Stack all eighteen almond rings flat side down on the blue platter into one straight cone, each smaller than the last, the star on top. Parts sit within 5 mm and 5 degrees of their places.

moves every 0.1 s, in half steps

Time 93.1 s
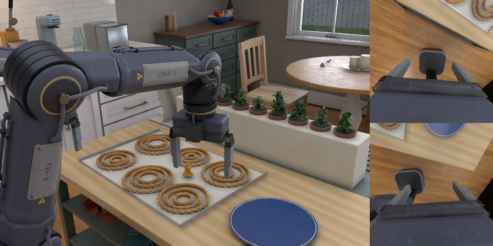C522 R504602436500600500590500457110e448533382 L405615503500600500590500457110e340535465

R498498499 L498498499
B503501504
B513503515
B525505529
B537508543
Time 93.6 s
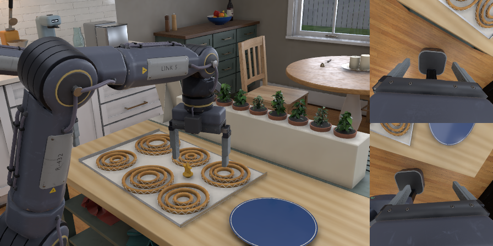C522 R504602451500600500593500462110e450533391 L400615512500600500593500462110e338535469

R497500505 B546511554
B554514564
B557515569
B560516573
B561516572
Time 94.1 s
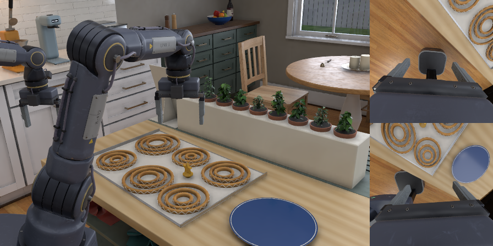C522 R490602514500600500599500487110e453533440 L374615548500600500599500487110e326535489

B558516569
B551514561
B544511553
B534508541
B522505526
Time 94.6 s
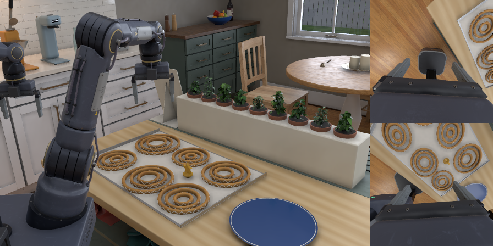C522 R468602560500600499600500506110e446533483 L348615570500600500600500506110e311534504

B510502512
hold
hold
hold
L496502503
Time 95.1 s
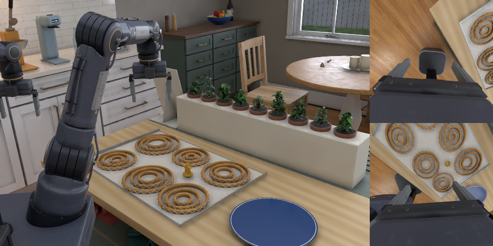C522 R467602562500600500600500508110e445533488 L347615571500600500600500507110e309535505

hold
hold
hold
R494504506500496500460
R492512516500492500460
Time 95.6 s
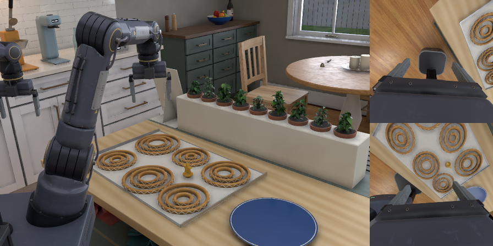C522 R466603564500600500600500509110e445533489 L347615571500600500600500508110e309535506

R487526534500484500460 L498500499
R483538550500476500500
R477552565500470500460
R472562574503464499460
R470568577503462499460
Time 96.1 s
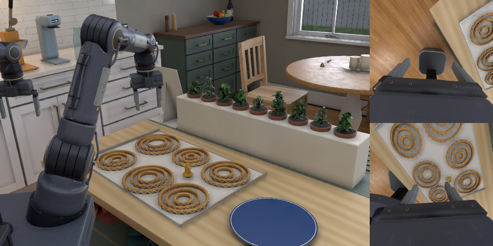C522 R461616580500600500593500536062e443536505 L347615571500600500600500508110e309535506

R472570578503464499460
R473572576502466501461
R471576575500464500500
R474578570501466498500
R475580568503468499500
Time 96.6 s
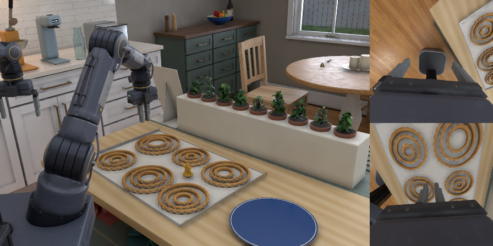C522 R454637601500600499577500564016e441547528 L347615571500600500600500508110e309535506

R478584563503470499500
R478588558502472501500
R483586550502476501500
R486584540503480499500
R489576528503486499500
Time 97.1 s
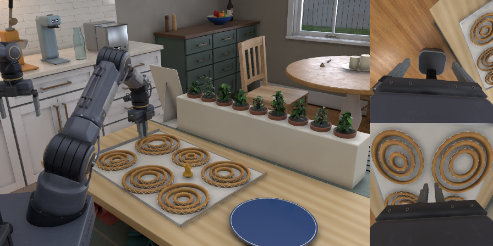C522 R449661615500600499561500580016e440564545 L347615571500600500600500508110e309535505

R493562517503492499500
R496546507
R498530504500498500500
R498516499
R499506497
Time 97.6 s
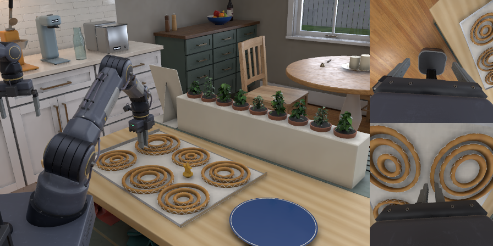C522 R448671617500600500558500581016e440571550 L347615571500600500600500508110e309535505

hold
R498500499
hold
hold
R499496497
hold
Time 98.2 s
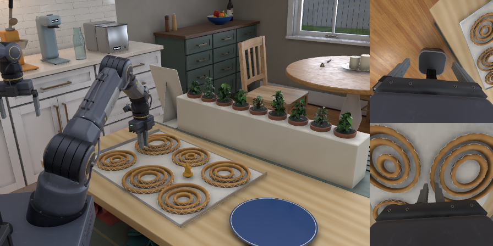C522 R448671617500600500558500581016e440571550 L347615571500600500600500508110e309535505

R497506501
R494522508
R494530508
R495530504
R498522499
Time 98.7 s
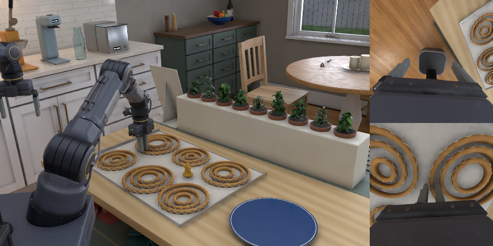C522 R447677619500600500558500581016e440576553 L347615571500600500600500508110e309535505

R499514497
R501508498
hold
hold
R499498497501500498485
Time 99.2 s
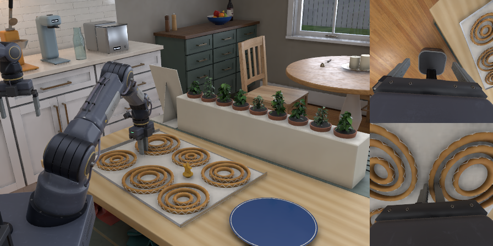C522 R448680618500600500558500581016e440577553 L347615571500600500600500508110e309535505

hold
hold
hold
R498496499
hold
hold
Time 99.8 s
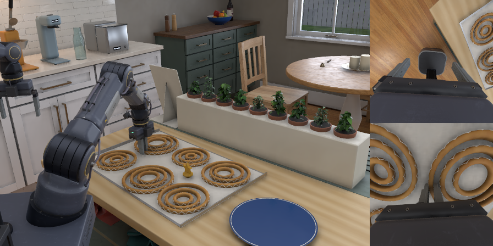C522 R447680618500600500558500581011e440577553 L347615571500600500600500508110e309535505

R499498497502500501500
hold
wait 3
R498496499
R496496498
hold
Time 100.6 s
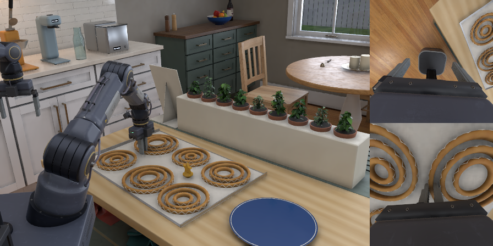C522 R447679618500600500558500581011e440577553 L347615571500600500600500508110e309535505

R499496497
hold
hold
R498480499
R500462496
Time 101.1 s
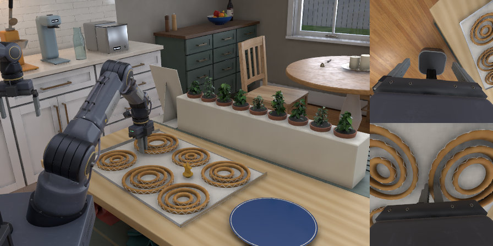C522 R447677618500600500558500581011e440576553 L347615571500600500600500508110e309535505

R508446486500504500500
R518442471500508500500
R534446450500516500500
R549452429501522498500
R559464418500524500500
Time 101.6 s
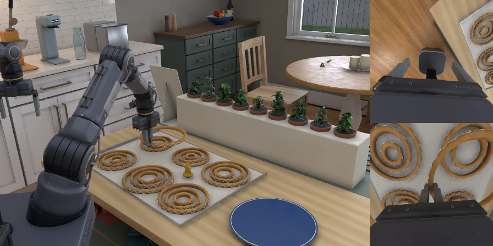C522 R456663606500600501569499573011e444562543 L347615571500600500600500507110e309535505

R561472415500526500500
R562480413498528499500
R560484412498526499500
R563488411500526500500
R563490411500528500500
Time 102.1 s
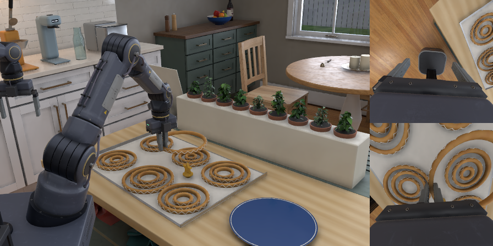C522 R473659583500600500585500553011e450551528 L347615571500600500600500508110e309535506

R563492411500528500500
R561494410500526500500
R562496409501526498500
R562498413501526498500
R563500411498528499500
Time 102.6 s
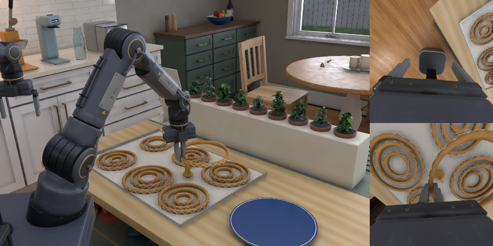C522 R491659559500600500595500530011e456546515 L347615571500600500600500508110e309535506

R563500411498528499500
R560502414500526500500
R563504411501526498500
R563506411499526497500
R563506411499528497500
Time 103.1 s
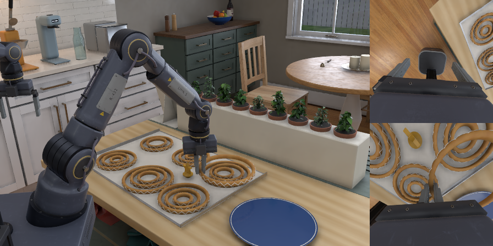C522 R508661535500600500600500505011e461545507 L347615571500600500600500508110e309535506

R563506411500528500500e521512491
R560508412500526500500
R560512414501526498500
R559514416501526498500
R558516417499524497500
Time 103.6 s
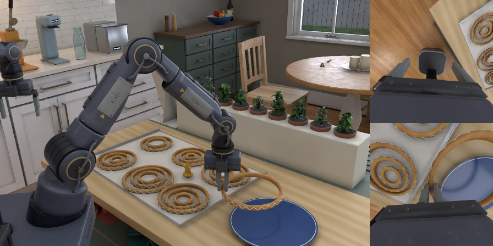C522 R525664512500600500598500480011e468550504 L347615571500600500600500508110e309535506

R555518423498522499500
R545518438500520500500
R534518448501516498500
R522518464499510497500
R514516478499506497500
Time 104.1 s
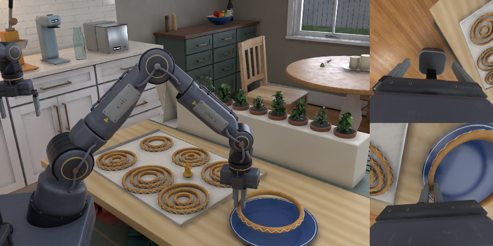C522 R535670498500600500594500466011e477557501 L347615571500600500600500508110e309535506

R506510489
R503502495500502500500
hold
R498498499
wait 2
R496510498
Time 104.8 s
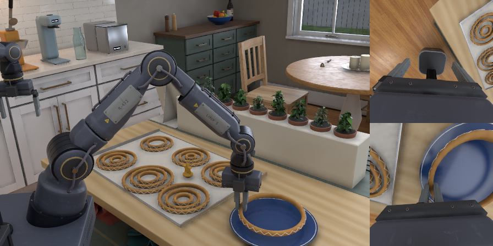C522 R535671497500600500593500464011e478559502 L347615571500600500600500508110e309535506

R494522499
R496524498
R499516497
R499510497
R498506499500500500511
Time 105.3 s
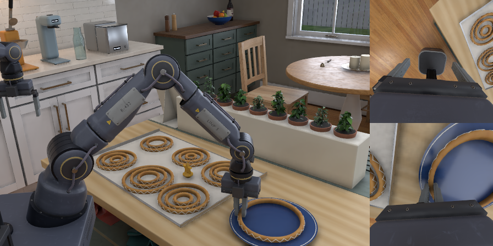C522 R535677497500600500593500464011e481562502 L347615571500600500600500508110e309535506

hold
hold
hold
hold
hold
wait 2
